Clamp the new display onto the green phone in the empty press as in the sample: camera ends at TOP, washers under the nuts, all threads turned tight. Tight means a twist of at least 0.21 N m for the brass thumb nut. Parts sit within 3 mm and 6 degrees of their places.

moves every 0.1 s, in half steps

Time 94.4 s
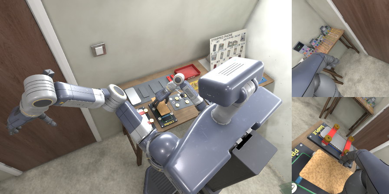C553 R536749419500600500410500456072t515504624i524591626m506591625r490541559l479541553e610734391 L407641320500600500600500503096t515512623i521394624m504394625r487393622l472396602e471645353

R532548454
R514542478
R505526494
hold
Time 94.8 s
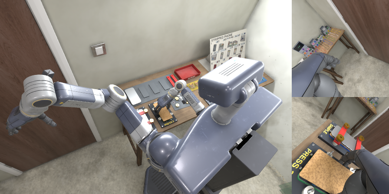C553 R540758412500600500410500456072t515504624i524591626m506591625r490541559l479541553e610738378 L407641320500600500600500503096t515512623i521394624m504394625r487393622l472396602e471645353

R503500500
Rt499507500m500497500r499501500
hold
hold
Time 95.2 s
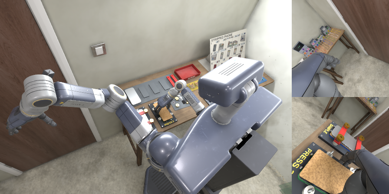C553 R540758412500600500410500456072t514504624i524591626m506591625r490542559l478541553e610738378 L407641320500600500600500503096t515512623i521394624m504394625r487393622l472396602e471645353

R501500498502498501500
R504502498
R504506498
R503508500
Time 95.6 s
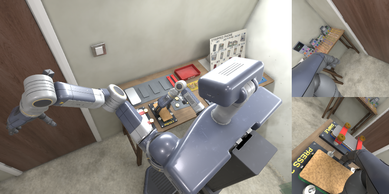C553 R540759412500600500411500455072t514504624i524591626m506591626r490542559l478541553e610738377 L407641320500600500600500503096t515512623i521394624m504394625r487393622l472396602e471645353

R501508498
R501508498
R503508500
R503506500
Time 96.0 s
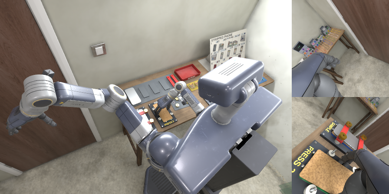C553 R540761412500600500411500455072t514504624i524591626m507591626r490542559l478541553e610738376 L407641320500600500600500503096t515512623i521394624m504394625r487393622l472396602e471645353

hold
hold
Rt501505501i499498500m500498500
Rt500502500i500499500m500499500
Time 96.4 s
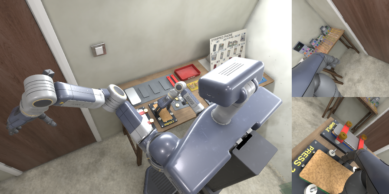C553 R540761412500600501411500455073t514503624i523591626m507591626r490542559l478541553e610738375 L407641320500600500600500503096t515512623i521394624m504394625r487393622l472396602e471645353

Rt500499500i500501500m500501500
Rt500498500i500502500m500502500
Rt500497500i500504500m500504500
hold
Rt500497500i500501500m500501500r500500501l500500501
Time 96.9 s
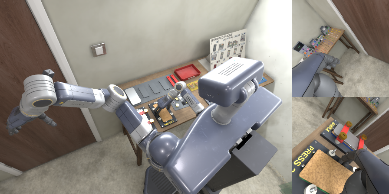C553 R540761412500600501411500455080t514500624i524595626m507595626r490542559l478541553e610738375 L407641320500600500600500503096t515512623i521394624m504394625r487393622l472396602e471645353

Rt500498500r500500502
Rt501497500i500501500m500501500r500501503l500500503
R503496500r500501503l501498503
R500490500r500500502l501498503
R490476507r500500502l501499503
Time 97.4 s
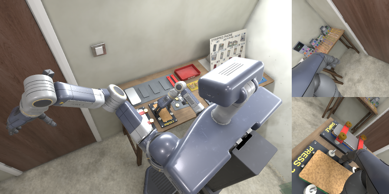C553 R540760412500600500411500455084t515497624i524596626m507596626r490542563l479539557e610738376 L407641320500600500600500503096t515512623i521394624m504394625r487393622l472396602e471645353

R475468516
R450472532r500500502l500500502
R429478547t500501500r500499501
R416486554499502502500r500499501
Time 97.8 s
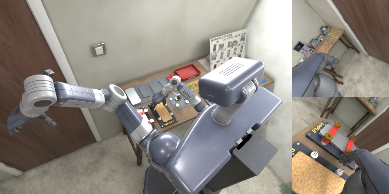C553 R529754419500600501411500455084t515497624i524596626m507596626r490542565l478539559e608734394 L407641320500600500600500503096t515512623i521394624m504394625r487393622l472396602e471645353

R410494555
R410498555502502501500r500499501
R410500555502502501500
R412500556e431442561
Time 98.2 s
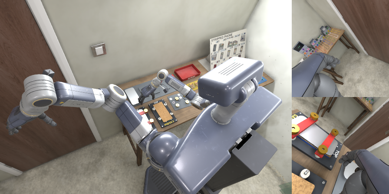C553 R509753432501600500410501456083t515498624i524596626m507596626r490541566l478539560e596723411 L407641320500600500600500503096t515512623i521394624m504394625r487393622l472396602e471645353

R412500556500504503500e426438552
R414502557
R419504554502502501500
R437508540
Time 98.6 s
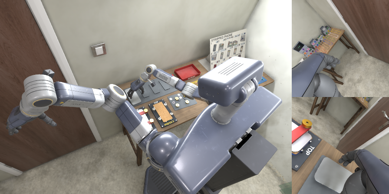C553 R489754444501600499409500458083t515498624i524596626m507596626r490540566l478539560e578709420 L407641320500600500600500503096t515512623i521394624m504394625r487393622l472396602e471645353

R459510527
R482508514
hold
hold
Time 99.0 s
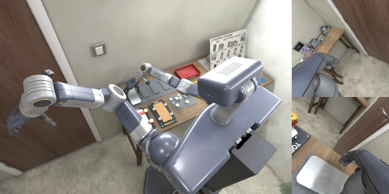C553 R483755448500600500409500458083t515498624i524596626m507596626r490540566l478539560e570703421 L407641320500600500600500503096t515512623i521394624m504394625r487393622l472396602e471645353

hold
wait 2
R504500498
hold
hold
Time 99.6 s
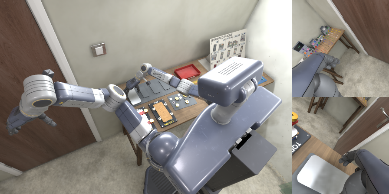C553 R483756448500600500409500458083t515498624i524596626m507596626r490540566l478539560e571703421 L407641320500600500600500503096t515512623i521394624m504394625r487393622l472396602e471645353

hold
R508506496500496500500
R509516494500492500500
R506520495
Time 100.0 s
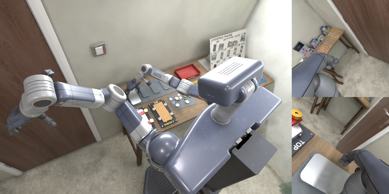C553 R484758447500600500411500455083t515498624i524596626m507596626r490540566l478539560e570704420 L407641320500600500600500503096t515512623i521394624m504394625r487393622l472396602e471645353

R504518498
R504516498
R502512497
R501508498
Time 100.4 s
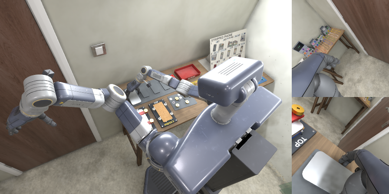C553 R484762447500600500411500455083t515498624i524596626m507596626r490540566l478539560e570704419 L407641320500600500600500503096t515512623i521394624m504394625r487393622l472396602e471645353

R503504500t500506500i500497500m500496500
R503500500i500496500m500495500
R502498501t500506500i500496500
Rt500504500i500496500m500495500
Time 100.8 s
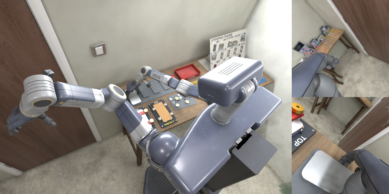C553 R484762448500600500411500455074t515503624i524592626m507592626r490540566l478539560e569704419 L407641320500600500600500503096t515512623i521394624m504394625r487393622l472396602e471645353

Rt500501500i500496500m499500500
R504498498t500503501i501500500
Rt500508500i500499500m500498499r500500499l501500499
R504496498t500513500i500497500m500495499r500500497l501500497
R504486498t500514500i499494501m500494500
R508470496t500512500m500493500r500500497
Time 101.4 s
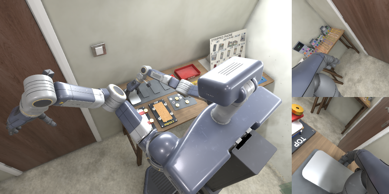C553 R484760448500600500411500455072t515505624i524592626m506592625r490540563l479539557e569704419 L407641320500600500600500503096t515512623i521394624m504394625r487393622l472396602e471645353

R517450491t500512500i499492501m500492500r500500497l501500497
R530436480
R553440467i500493500r500500497
R572454454r500501497l500500498e572544497
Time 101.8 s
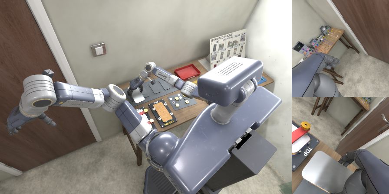C553 R491750444500600501411500455071t515505624i524591626m506591625r490540561l479539555e579709420 L407641320500600500600500503096t515512623i521394624m504394625r487393622l472396602e471645353

R583472447e577550485
R588486444e572552472
R589496442498500499500t501513500r500501498l500501498e569552459
R588498444e562548452
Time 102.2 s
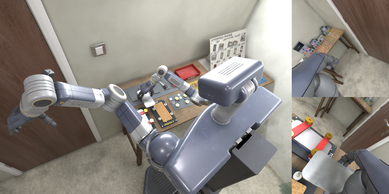C553 R512746430500600501411500455071t515505624i524591626m506591625r490541558l479540552e596721414 L407641320500600500600500503096t515512623i521394624m504394625r487393622l472396602e471645353

R588498444e558546444
R588500444498500499500r499501499l500501499e551542436
R589500442e546540427
R585502444e537536418
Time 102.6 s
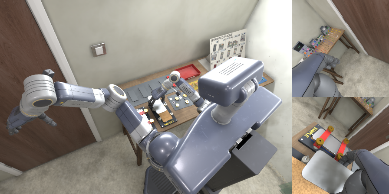C553 R531746418500600500410500456071t516505624i524591626m506591625r490542556l478541551e608731399 L407641320500600500600500503096t515512623i521394624m504394625r487393622l472396602e471645353

R570524455e525532414
R550544468e513526414
R527550481e503516437
R510544493500500500500e501508463
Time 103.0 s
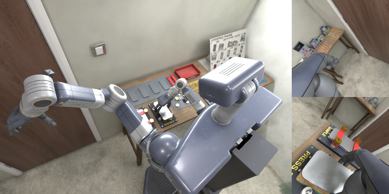C553 R540755412500600500410500456071t516505624i524591626m506591625r489542556l478541551e611737380 L407641320500600500600500503096t515512623i521394624m504394625r487393622l472396602e471645353

R503526500e501504486
hold
hold
hold
R501498498
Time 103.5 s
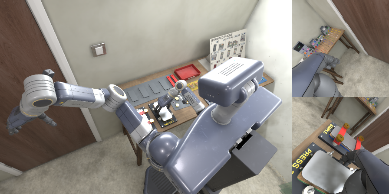C553 R540757412500600500410500456071t516505624i524591626m506591625r489542556l478541551e611738378 L407641320500600500600500503096t515512623i521394624m504394625r487393622l472396602e471645353

hold
R500498500
hold
hold
hold
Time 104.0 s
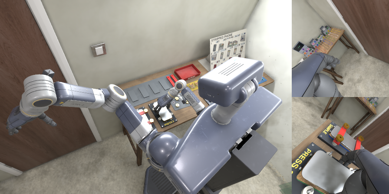C553 R540757412500600500410500456071t516505624i524591626m506591625r489542556l478541551e611738378 L407641320500600500600500503096t515512623i521394624m504394625r487393622l472396602e471645353

R504498498501500498500
R505500496
R505500496
hold
